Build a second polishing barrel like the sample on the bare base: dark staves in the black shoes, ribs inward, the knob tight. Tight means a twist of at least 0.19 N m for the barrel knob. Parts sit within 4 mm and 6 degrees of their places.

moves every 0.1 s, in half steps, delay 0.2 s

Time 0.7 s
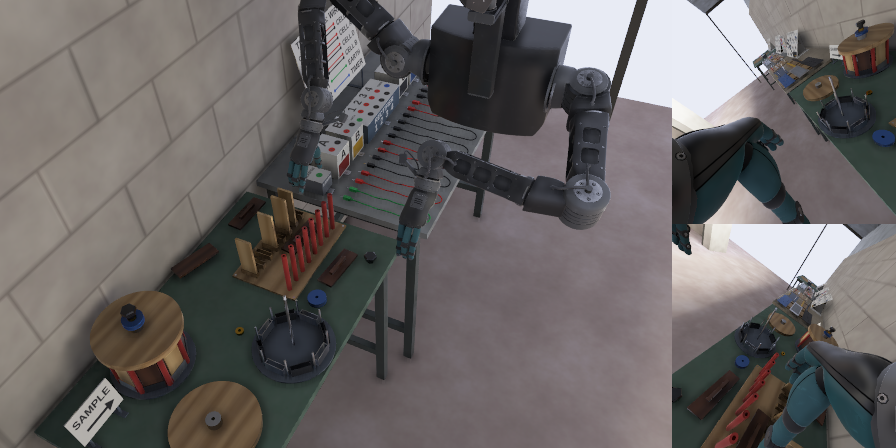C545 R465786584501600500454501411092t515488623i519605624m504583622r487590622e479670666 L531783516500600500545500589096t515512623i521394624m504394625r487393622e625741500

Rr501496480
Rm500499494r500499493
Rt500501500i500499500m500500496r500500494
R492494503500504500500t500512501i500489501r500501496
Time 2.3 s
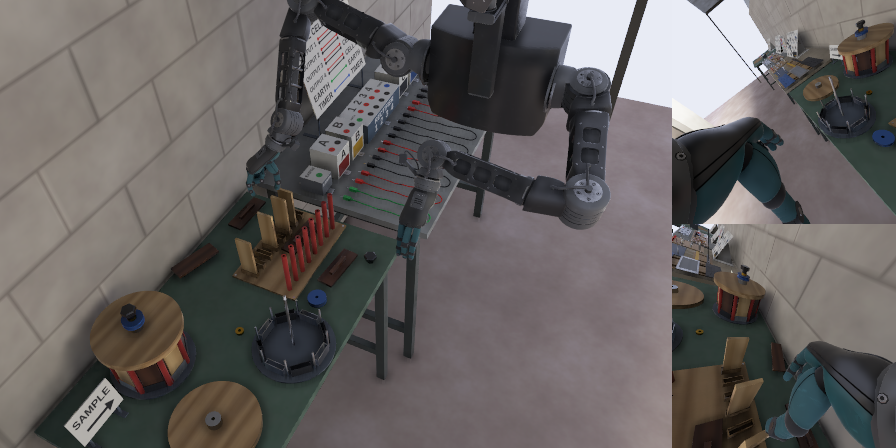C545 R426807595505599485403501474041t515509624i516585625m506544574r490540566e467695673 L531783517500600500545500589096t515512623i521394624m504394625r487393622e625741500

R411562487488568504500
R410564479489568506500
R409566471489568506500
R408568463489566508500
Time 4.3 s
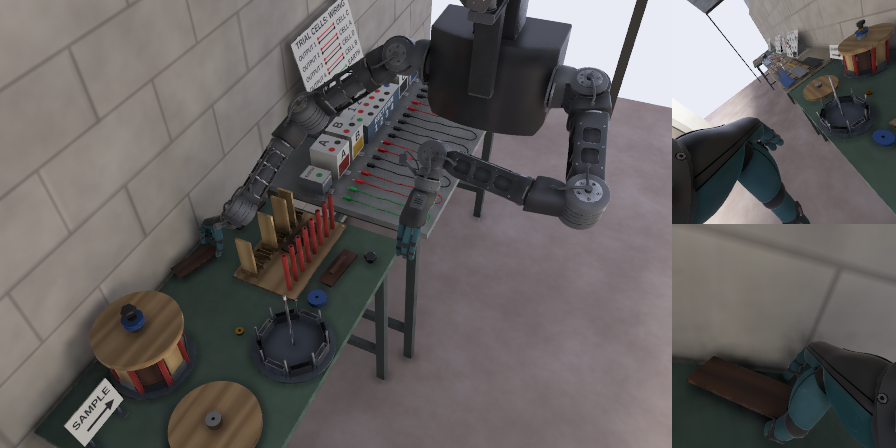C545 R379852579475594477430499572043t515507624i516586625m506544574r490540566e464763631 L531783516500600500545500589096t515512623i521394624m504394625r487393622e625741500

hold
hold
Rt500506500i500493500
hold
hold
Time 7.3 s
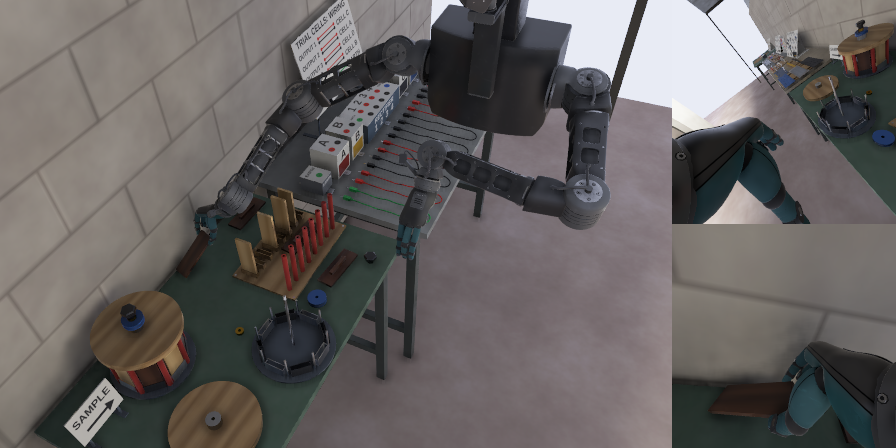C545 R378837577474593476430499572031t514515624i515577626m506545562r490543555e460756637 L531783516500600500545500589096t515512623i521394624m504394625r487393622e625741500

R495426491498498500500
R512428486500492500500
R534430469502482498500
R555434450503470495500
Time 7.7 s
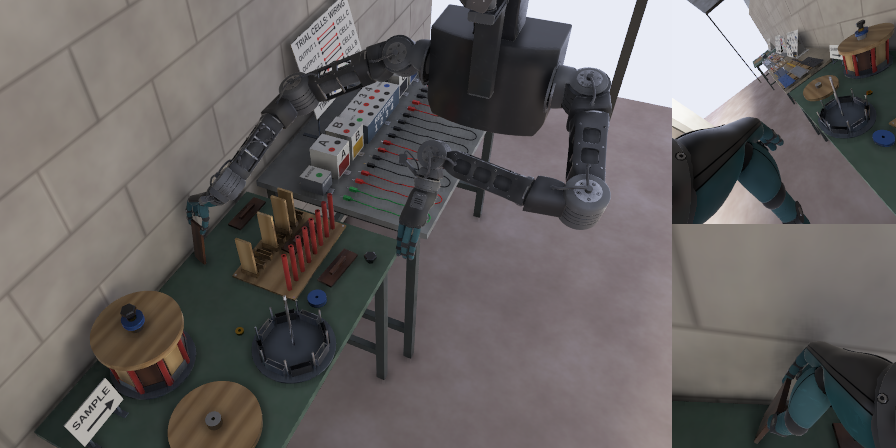C545 R375820574473593474430500572031t515515624i515576625m506545562r490543555e458750640 L531783516500600500545500589096t515512623i521394624m504394625r487393622e625741500

R566440442507460495500e494466525
R570448439509452495500e493464519
R570452437509448495500e496474517
R568458440507446495500e498480514
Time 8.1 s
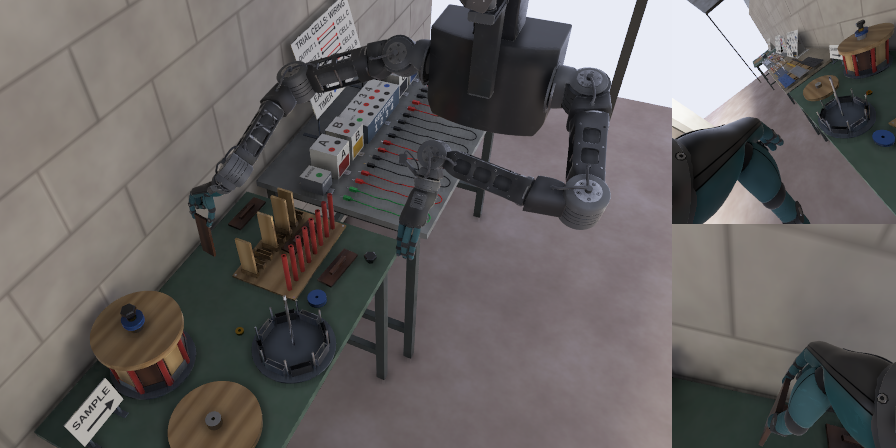C545 R385807566480594472418500557030t515515624i515575625m506545562r490543555e456744645 L531783516500600500545500589096t515512623i521394624m504394625r487393622e625741500

R566464442509444495500
R561468445510444497500
R559472447510444499500
R557476449510444499500
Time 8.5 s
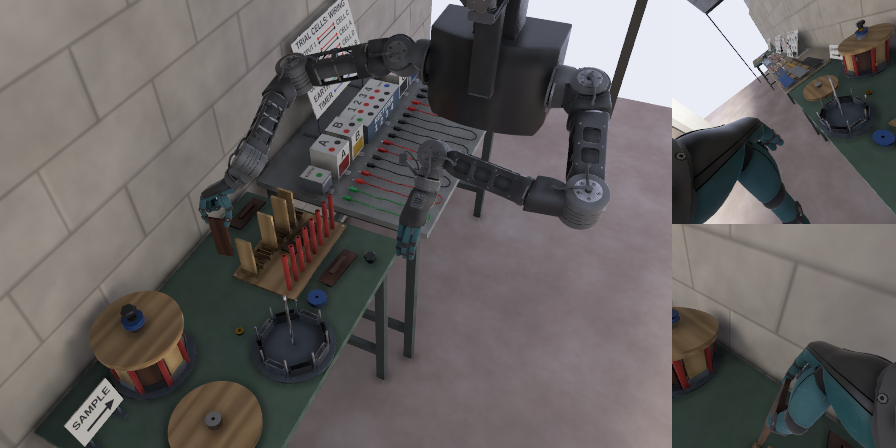C545 R400798554494596474403500523029t515516624i515575625m506545562r490543555e455740648 L531783517500600500545500589096t515512623i521394624m504394625r487393622e625741500

R557478449510444499500
R555480450508446501500
R555482450508446503500
R555484450508444503500
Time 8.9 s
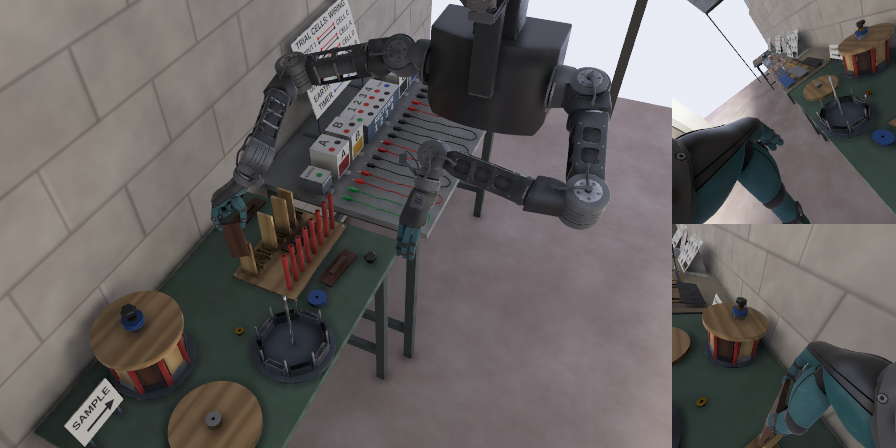C545 R412793544504598480401500483029t515516624i515575625m506545562r490543555e455739647 L531783517500600500545500589096t515512623i521394624m504394625r487393622e625741500

R555486450508444503500
R556488451509444505500
R556488451507444507500
R558490451507444507500
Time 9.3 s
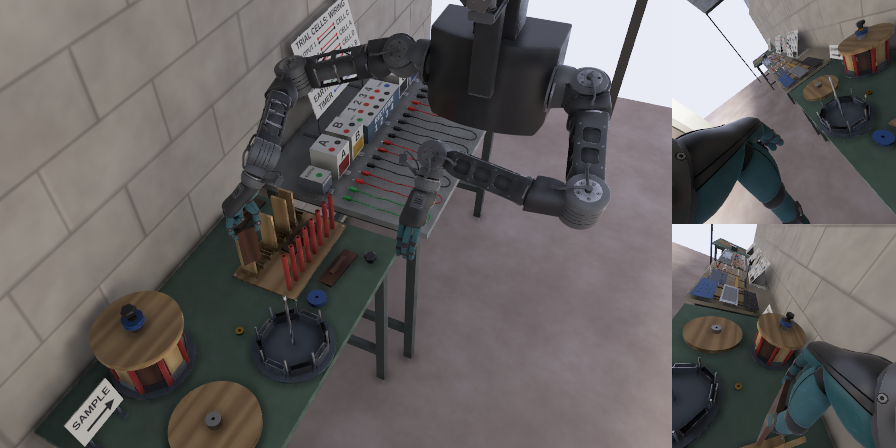C545 R422790535507599488413500451030t515516624i515575625m506545562r490543555e455740643 L531783517500600500545500589096t515512623i521394624m504394625r487393622e625741500

R560492451507446507500
R559496449505446507500e500508460
R561496449503444508500e500506460
R563498446503444510500e503510453
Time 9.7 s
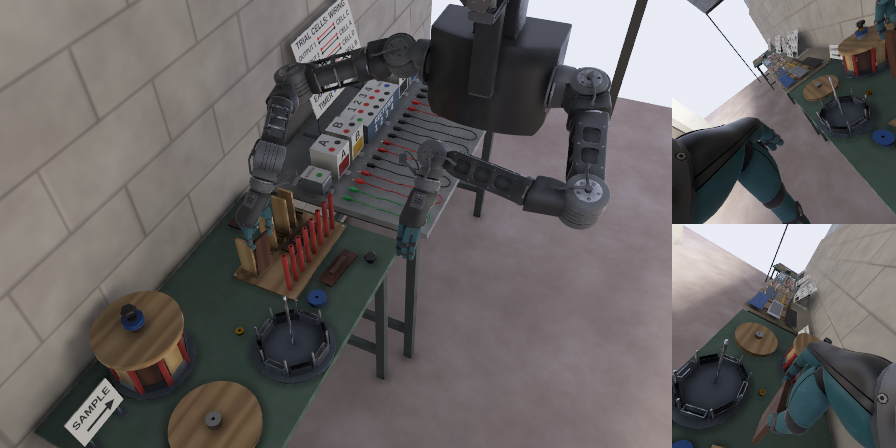C545 R434788525506600496438500421029t515516624i515575625m506545562r490543555e455742637 L531783517500600500545500589096t515512623i521394624m504394625r487393622e625741500

R567500446503446510500e507516450
R571506443501446510500e508514444
R572510441501444510500
R578516436499446510500
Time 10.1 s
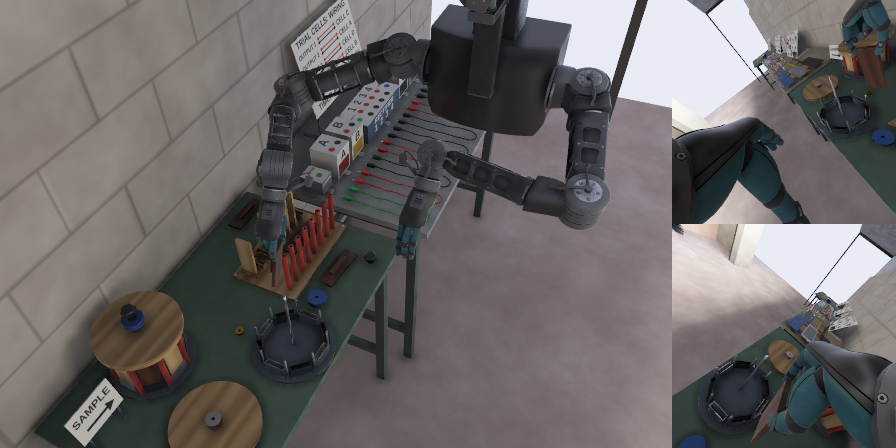C545 R448787513499600500477500403029t515516624i515575625m506545562r490543555e455744628 L531783517500600499545500589096t515512623i521394624m504394625r487393622e625741500

R581522434499450508500
R574532441499460506500
R554540456499472504500
R533542475498484502500
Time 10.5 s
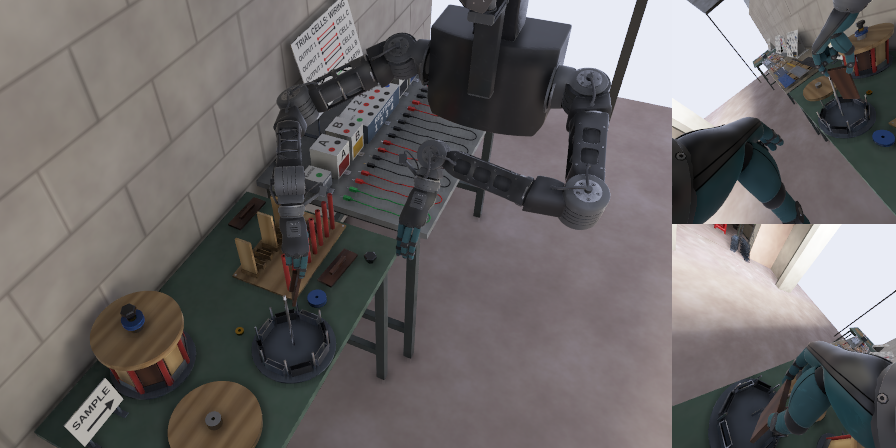C545 R464790501493600499515500401029t515516624i515575625m506545562r490543555e459748615 L531783516500600499545500589096t515512623i521394624m504394625r487393622e624741500

R513534490
R504522497
R498510500
hold
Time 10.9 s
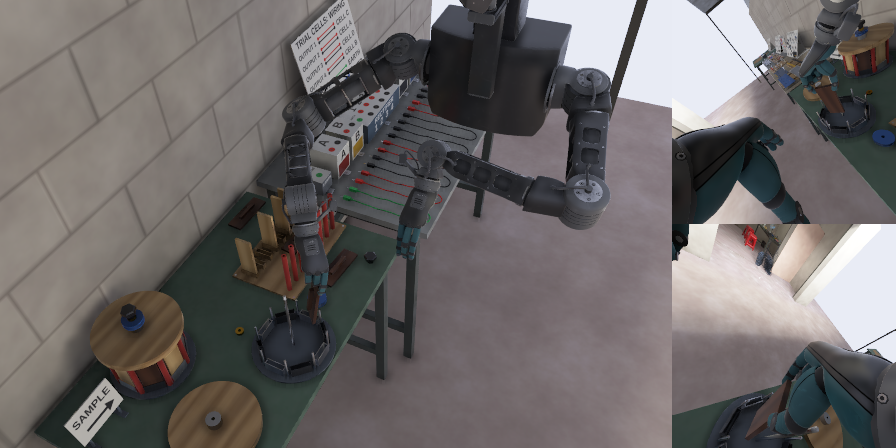C545 R472798494491600497529500404029t515516624i515575625m506545562r490543555e462752608 L531783517500600500545500589096t515512623i521394624m504394625r487393622e624741500

hold
hold
R510500503
R521502503t499509499
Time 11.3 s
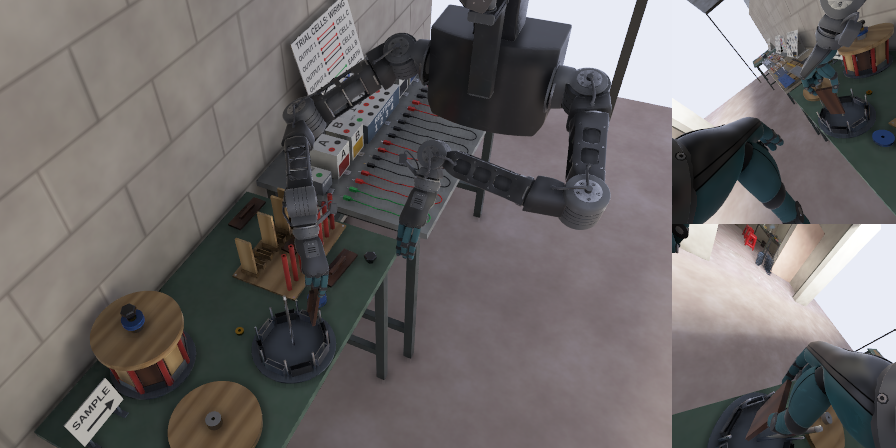C545 R472799494491600497529500404029t515516624i515575625m506545562r490543555e462753608 L531783517500600500545500589096t515512623i521394624m504394625r487393622e625741500

R527504504498498500500
R525506504
R523510503
R520518499504500501500
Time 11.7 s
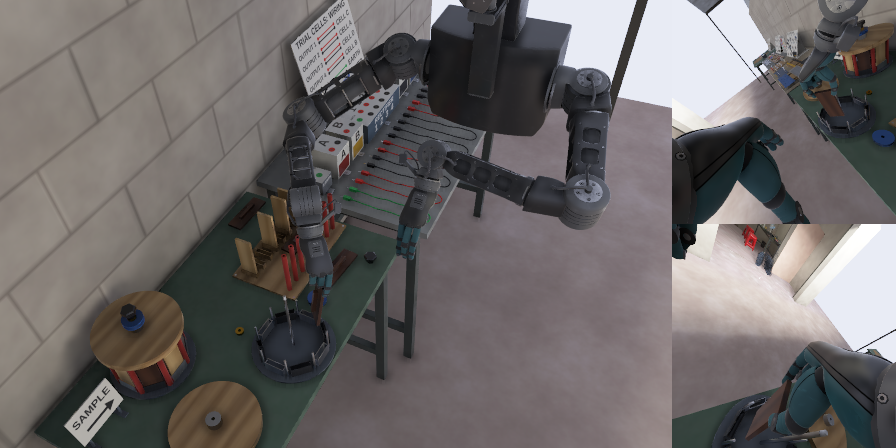C545 R475800495491600496529499404029t514516624i515575625m506545562r490543555e462753609 L531783516500600500545500589096t515512623i521394624m504394625r487393622e625742500

R515536490510500503500
R510552482515500504500
R506548483513500504500
R504536489511500504500t501509499
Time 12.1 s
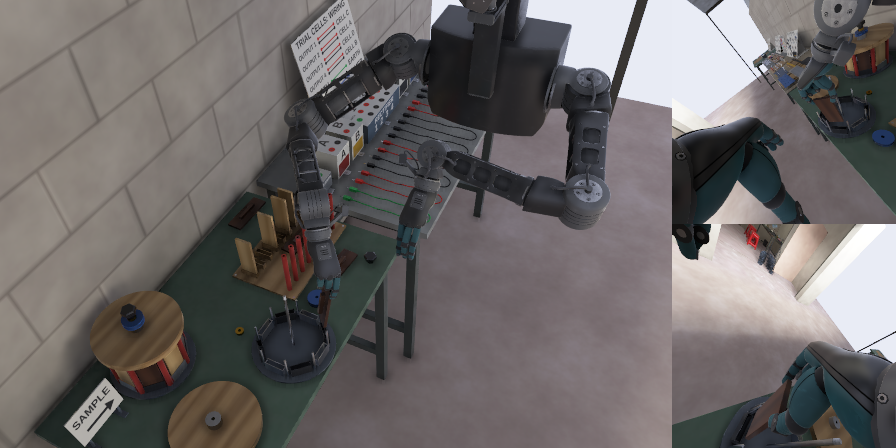C545 R479804495490599499529502404030t514515624i515576626m506545562r490543555e464755607 L531783517500600500545500589096t515512623i521394624m504394625r487393622e625741500

R501518494
R500508498
R500502500
hold
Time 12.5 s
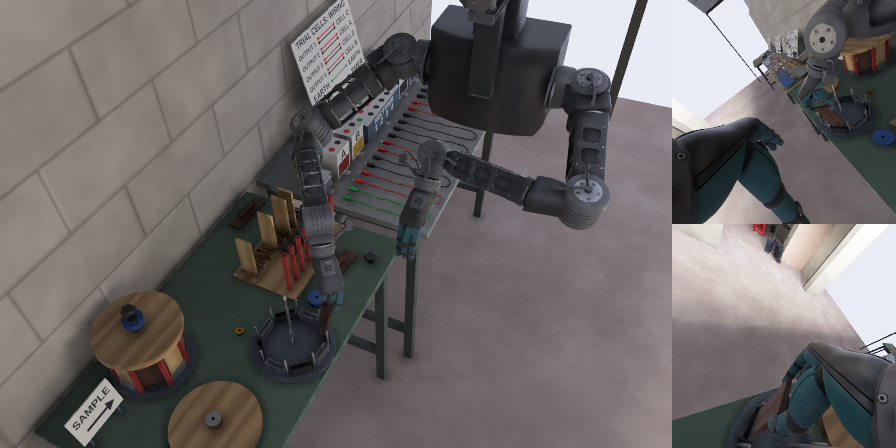C545 R480812492487599507529510405031t514515624i515576626m506545562r490543555e467756601 L531783516500600500545500589096t515512623i521394624m504394625r487393622e625741500

hold
hold
R504502501
R507504503498502500500
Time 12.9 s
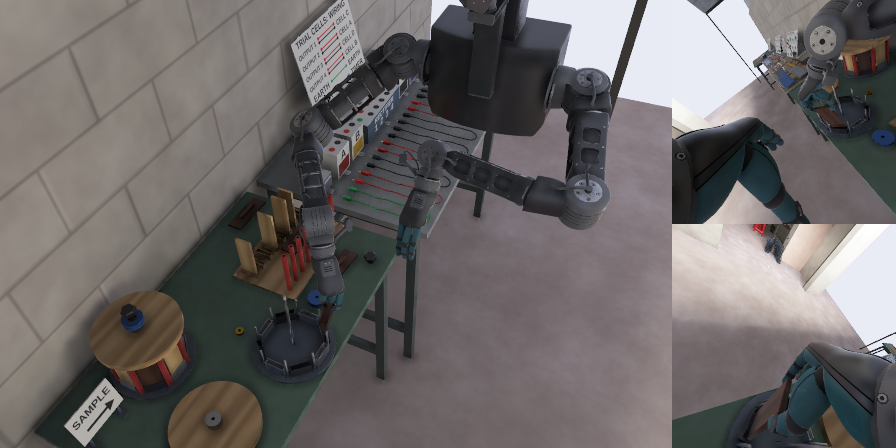C545 R479812492487599506529510405032t514514624i515576626m506545562r490543555e467757601 L531783517500600500545500589096t515512623i521394624m504394625r487393622e625741500

R505510503e497498505
R500514502500502500500
R500512500
R502508498
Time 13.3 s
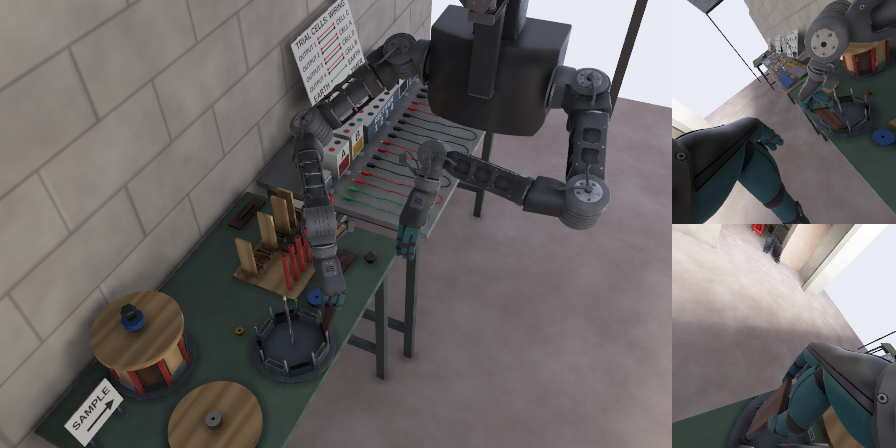C545 R481813493487599506528509405032t514514624i515576626m506545562r490543555e467757602 L531783517500600500545500589096t515512623i521394624m504394625r487393622e625741500

R501504496
R501502494498500500500
R498500498494500499500
R493502507490500497500t502510499
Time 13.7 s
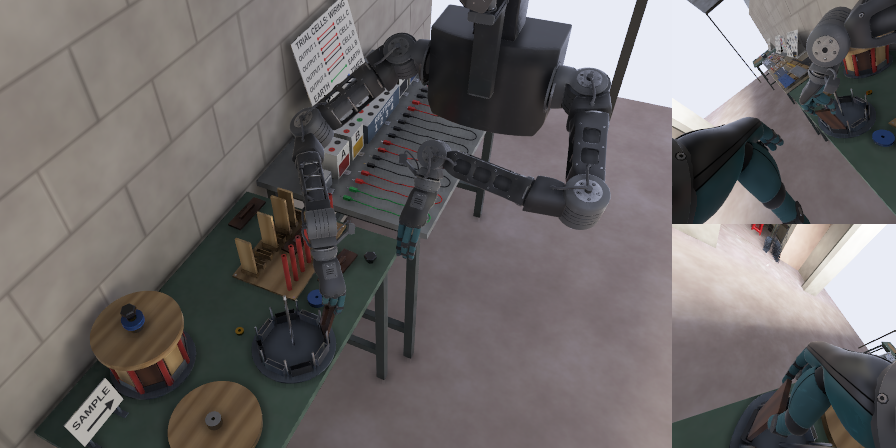C545 R481815493487599506528509404032t514514624i515576626m506545562r490543555e468757601 L531783517500600500545500589096t515512623i521394624m504394625r487393622e625741500

R484504514487500496500
R480504513487500496500
R485504508492500497500
R494502503496500499500
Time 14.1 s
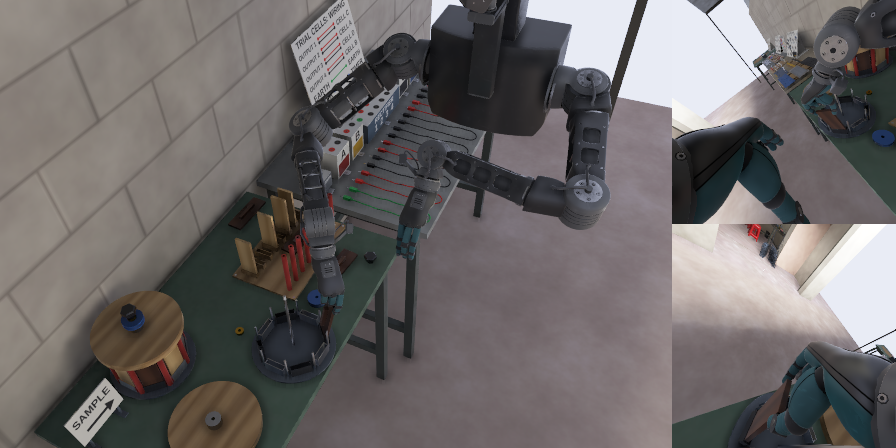C545 R480815493489599502528505404032t515514624i515576626m506545562r490543555e466758605 L531783517500600500545500589096t515512623i521394624m504394625r487393622e625741500

hold
hold
R488510500498500500500
R478518501
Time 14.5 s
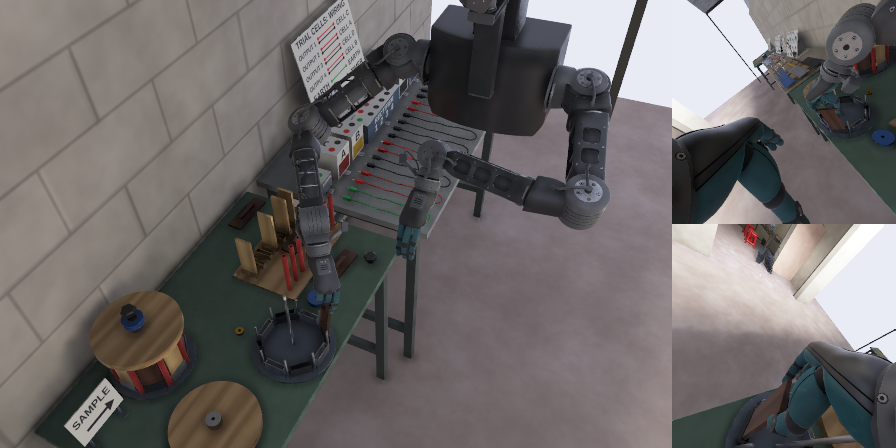C545 R477816494490599497528499404032t515514624i515576626m506545562r490543555e465758608 L531783517500600500545500589096t515512623i521394624m504394625r487393622e625741500

R474524502498500498500
R480524499
R488514498
hold
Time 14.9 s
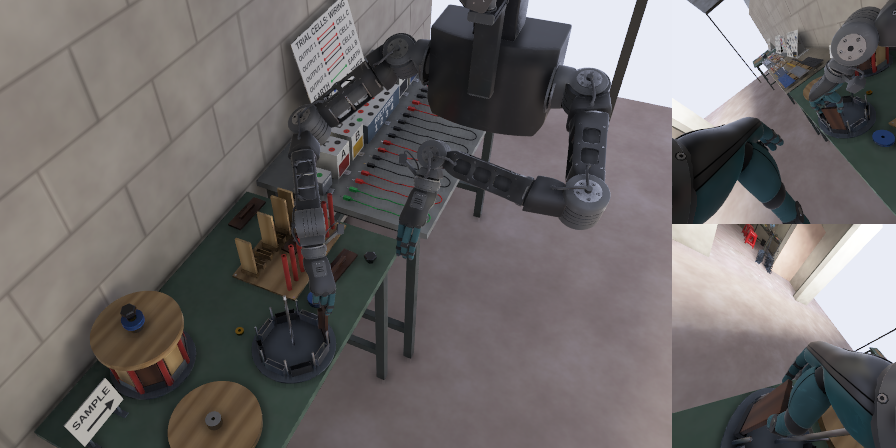C545 R474819494491599496528498404032t515514624i515576626m506545562r490543555e466759608 L531783516500600500545500589096t515512623i521394624m504394625r487393622e625741500

hold
hold
Rt500508499i501493499
Rt500503500i500498500
Rt500499500i500501500
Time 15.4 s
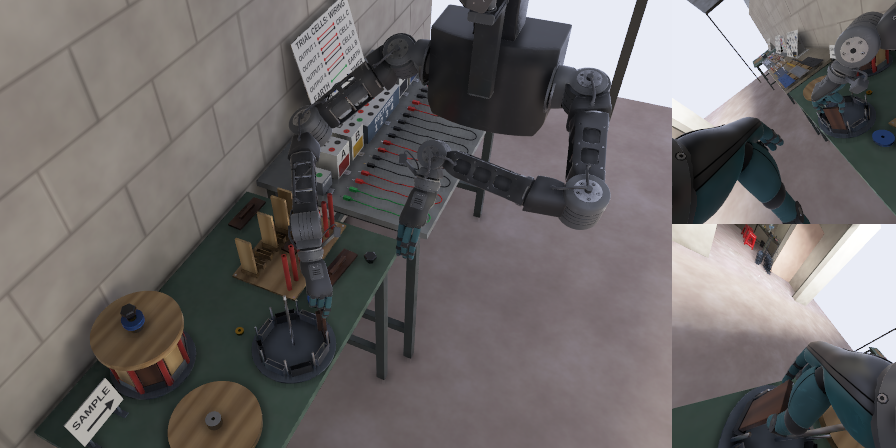C545 R473820494491599495528498404032t515514624i515577626m506545562r490543555e466760608 L531783516500600500545500589096t515512623i521394624m504394625r487393622e625741500

Rt500497500i500503500
Rt500495500i500505500
Rt500494500i500507500m500499505r500498504
Rt500497500i500505500m500498507r500497506
Rt500500499m500499508r500498507
Rt500501500m500500506r500499506
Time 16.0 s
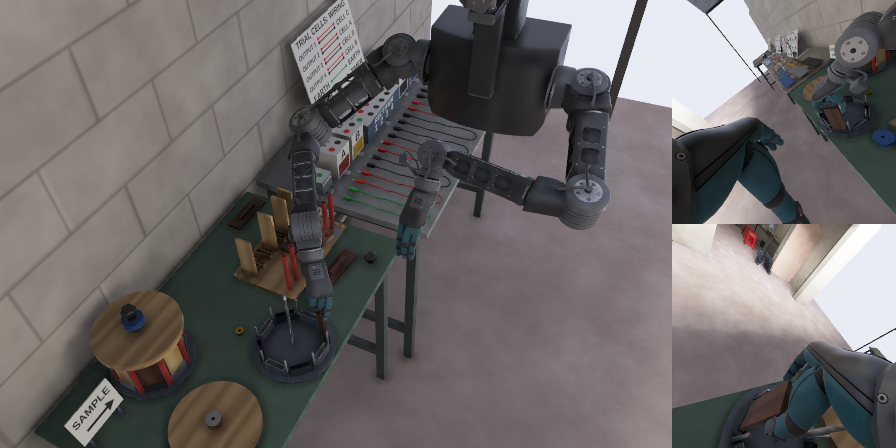C545 R473820494491599495528498404041t515508624i515583626m506544565r490542558e466760608 L531783516500600500545500589096t515512623i521394624m504394625r487393622e625741500

Rt500501500m500500505r500500504
R500498500m500500503r500500503
R500482500
R500464500
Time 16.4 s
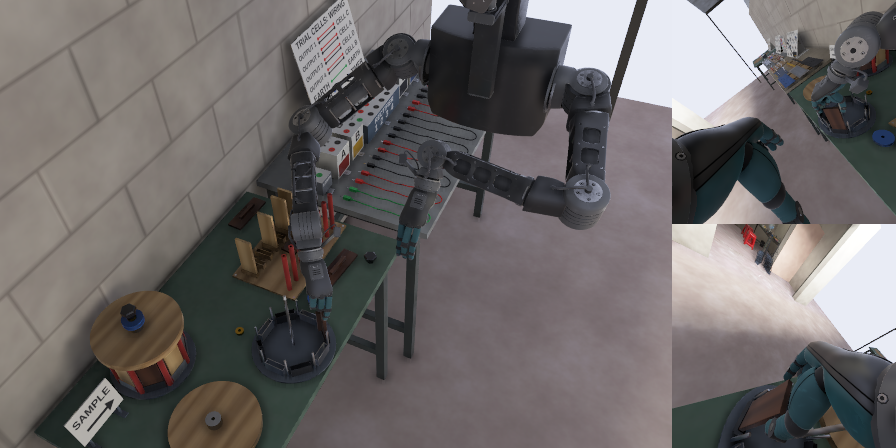C545 R473820494491599495528498404040t515509624i515585626m506543573r490540565e466760608 L531783516500600500545500589096t515512623i521394624m504394625r487393622e625741500

R498446498503500495500
R498438498509498491500
R496438501510498488500
R498450500509498491500
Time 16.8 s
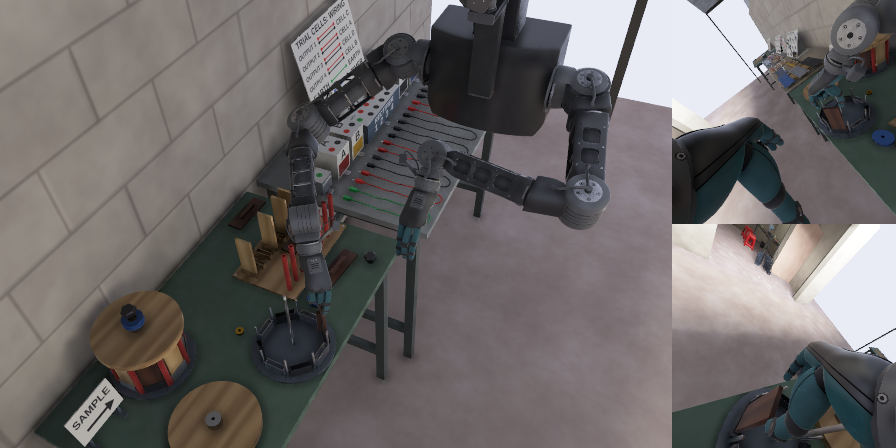C545 R473812494493600497528499404040t515509624i515585626m506543574r490541566e465758608 L531783517500600500545500589096t515512623i521394624m504394625r487393622e625741500

R498472500507498493500
hold
hold
hold
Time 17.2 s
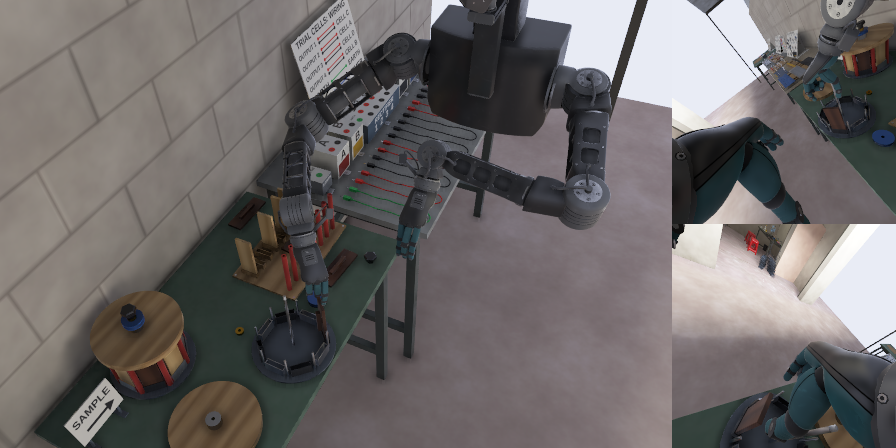C545 R472804494499600502530503405040t515509624i515585626m506543574r490541566e464754606 L531783517500600500545500589096t515512623i521394624m504394625r487393622e625741500

B500501500
B500509500
B500524500
B500541500
B500552500
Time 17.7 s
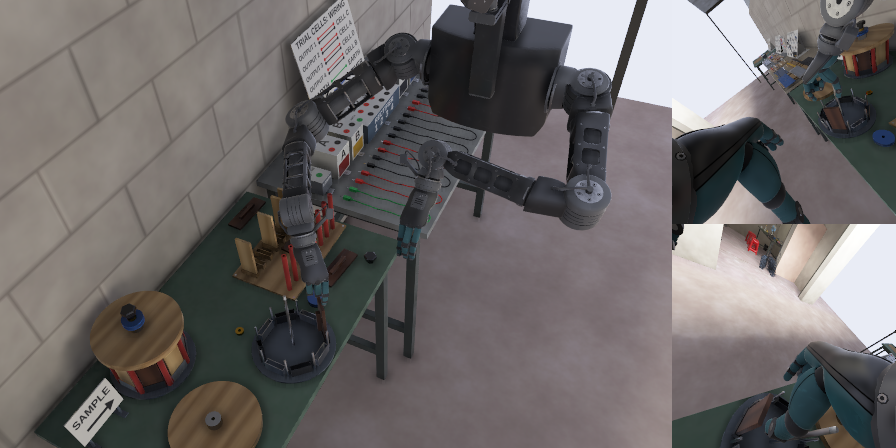C545 R473804494499600503530503405040t515509624i515585626m506543574r490541566e465754605 L532783516500600500545500589096t515512623i521394624m504394625r487393622e625741499

B500555500
B500549499
B500537499
B500519500
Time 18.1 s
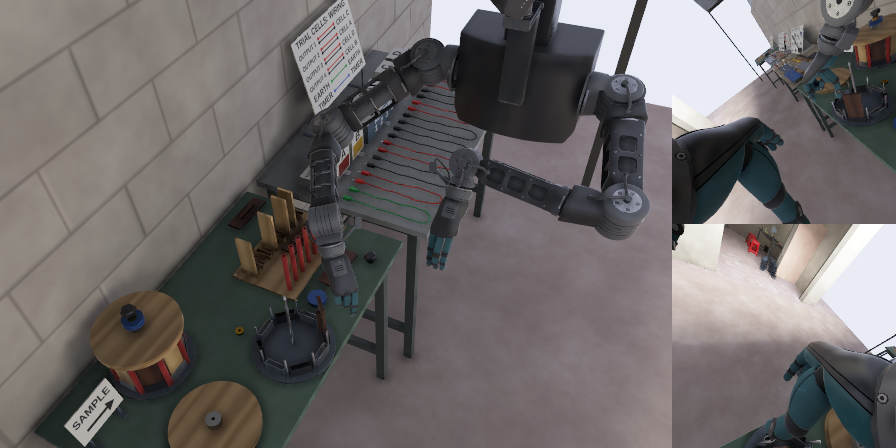C545 R493804484499600502530503405040t515509624i515585626m506543574r490541566e482754596 L551783506501600499545500589096t515512623i521394624m504394625r487393622e642741491

B500505508
B500498523
B500498540
B500499550
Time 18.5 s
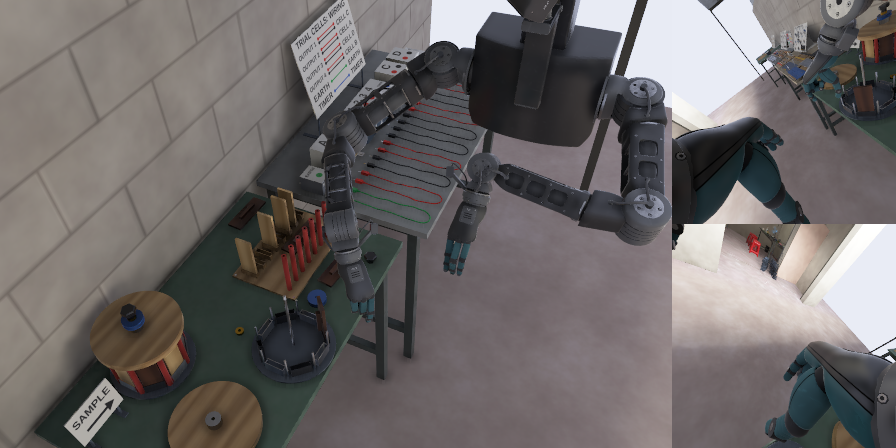C545 R500804479499600503531503405040t515509624i515585626m506543574r490541566e491754591 L559783502500600500544500590096t515512623i521394624m504394625r487393622e652741486

B500500547
B500501531
hold
R498500502
